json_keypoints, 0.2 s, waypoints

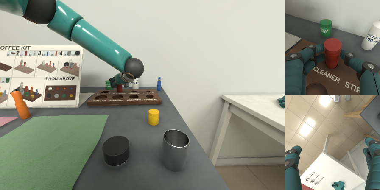R 394 -195 1211, 0 0 -100, 0 100 0, 126, tips 0 -75 146, 12 74 147, -12 74 147. L 494 576 922, 27 85 -45, 95 -31 -2, 27, tips 0 22 145, 12 -22 146, -12 -21 147. Base. Head 46 21. Camera 173 67 1078, 65 67 -35, 72 -70 0
{"right": {"points": [393.5, -195.6, 1331.1, 393.8, -268.5, 1211.0, 393.8, -122.4, 1211.2], "thumb": [0.0, -74.9, 145.6], "index": [11.5, 73.6, 146.7], "middle": [-11.5, 73.6, 146.7]}, "left": {"points": [462.3, 473.5, 975.8, 516.6, 568.8, 921.7, 472.3, 583.1, 922.5], "thumb": [0.0, 22.0, 145.4], "index": [11.5, -22.1, 146.4], "middle": [-11.5, -21.3, 146.6]}, "base": [0.0, 0.0, 0.000], "head": [0.799, 0.360]}

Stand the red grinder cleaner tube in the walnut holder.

{"left": {"points": [462.3, 473.6, 969.3, 509.7, 571.0, 915.4, 479.2, 580.9, 915.9], "thumb": [0.0, 15.7, 143.7], "index": [11.5, -17.5, 145.3], "middle": [-11.5, -15.7, 144.9]}}
